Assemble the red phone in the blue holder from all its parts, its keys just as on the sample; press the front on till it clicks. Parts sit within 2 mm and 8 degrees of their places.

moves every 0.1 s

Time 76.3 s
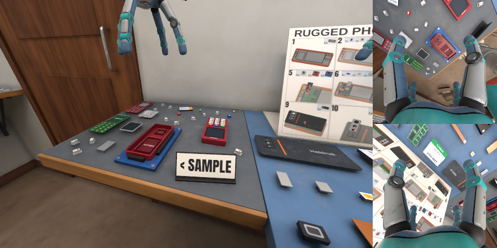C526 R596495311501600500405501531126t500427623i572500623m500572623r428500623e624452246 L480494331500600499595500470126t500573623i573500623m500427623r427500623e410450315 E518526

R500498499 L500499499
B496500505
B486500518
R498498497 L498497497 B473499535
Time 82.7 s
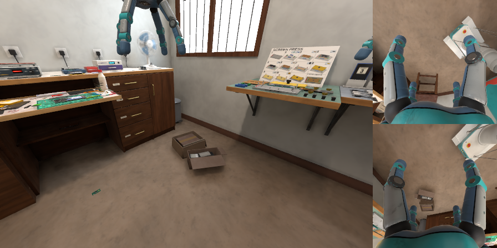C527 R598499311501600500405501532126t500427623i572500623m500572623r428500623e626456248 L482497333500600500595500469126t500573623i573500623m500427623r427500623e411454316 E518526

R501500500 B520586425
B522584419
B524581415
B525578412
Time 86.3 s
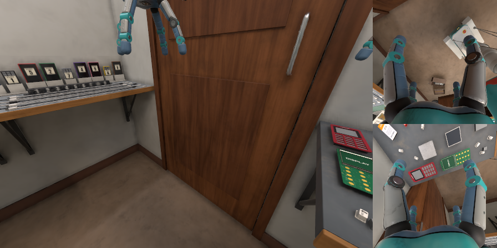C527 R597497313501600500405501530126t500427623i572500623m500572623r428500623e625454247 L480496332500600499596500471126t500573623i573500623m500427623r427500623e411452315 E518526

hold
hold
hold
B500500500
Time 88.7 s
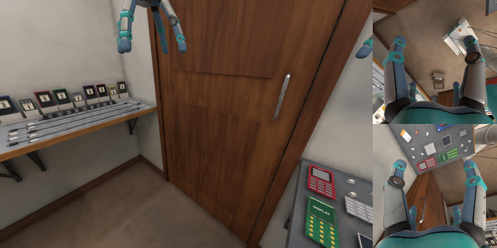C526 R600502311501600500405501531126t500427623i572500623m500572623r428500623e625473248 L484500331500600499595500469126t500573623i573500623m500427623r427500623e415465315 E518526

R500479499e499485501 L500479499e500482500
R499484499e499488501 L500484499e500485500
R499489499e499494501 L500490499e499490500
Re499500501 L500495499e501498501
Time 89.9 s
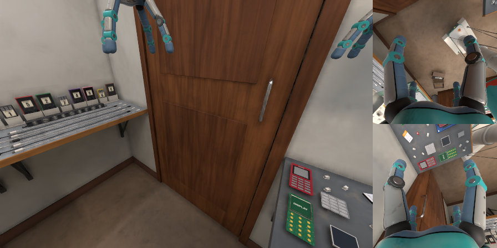C528 R591500319501600500403501524126t500427623i572500623m500572623r428500623e620472258 L474498330500600499597500477126t500573623i573500623m500427623r427500623e407462309 E514527

E393529
E371535
E360537
E362536
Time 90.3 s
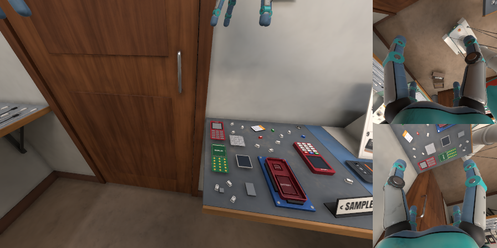C536 R533496352501600500403501474126t500427623i572500623m500572623r428500623e588468313 L425495305500600499596500527126t500573623i573500623m500427623r427500623e377458253 E480536

E377532
E403526
E438517
hold
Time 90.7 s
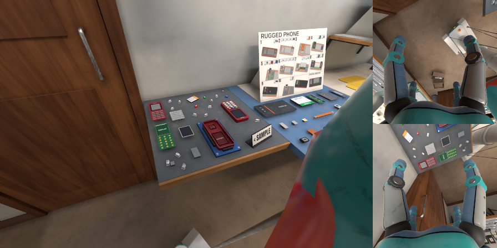C542 R472493357501600500426501432126t500427623i572500623m500572623r428500623e538465348 L397491266501600500573500568126t500573623i573500623m500427623r427500623e378455198 E456543

hold
hold
hold
hold
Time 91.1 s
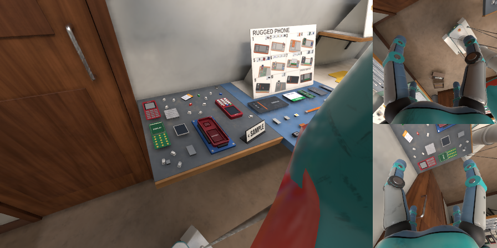C543 R467493356501600500429501429126t500427623i572500623m500572623r428500623e533465349 L396491261501600500570500571126t500573623i573500623m500427623r427500623e380455193 E455543

hold
hold
R502499498
R503499497 B503500500
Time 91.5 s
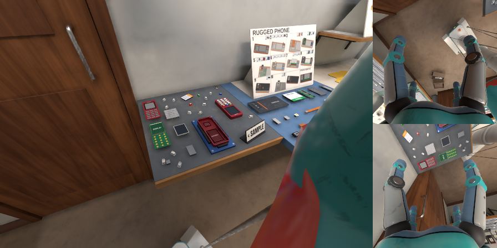C543 R467493355501600501429501429126t500427623i572500623m500572623r428500623e534465349 L396491261501600500570500571126t500573623i573500623m500427623r427500623e380455193 E455543

R505498496 B505500500
R505499495 B507500500
R507499493 B509500500
R509498491 B511500500
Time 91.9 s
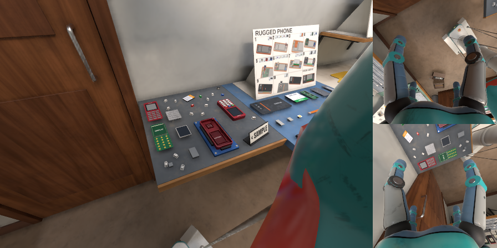C543 R474492352501600501429501430126t500427623i572500623m500572623r428500623e541464348 L400490261501600500570500571126t500573623i573500623m500427623r427500623e384454192 E455543

R510498490 B513500501
R510499490 B514500501
R511499489 L500499499 B515500501
R511498488 B515500501
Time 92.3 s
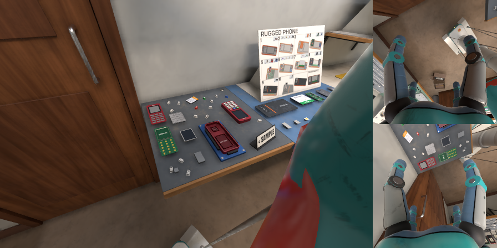C543 R476494345500600501429501429126t500427623i572500623m500572623r428500623e543467347 L399492258501600500570500572126t500573623i573500623m500427623r427500623e383455189 E455543

R511498488 B515500501
R512498488 B515500501
R511499489 B514500501
R510499491 B513500501
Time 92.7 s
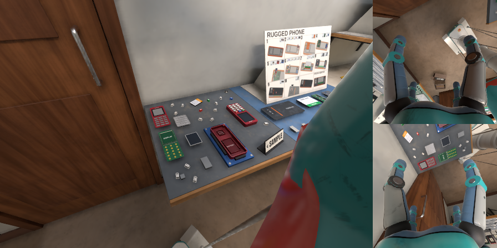C543 R481492342501600501429501430126t500427623i572500623m500572623r428500623e547466349 L398491260501600500570500571126t500573623i573500623m500427623r427500623e382454191 E455543

R509498491 L501498498 B512500501
R507498492 B510500501
R506499494 B508500501
R505499495 B506500501
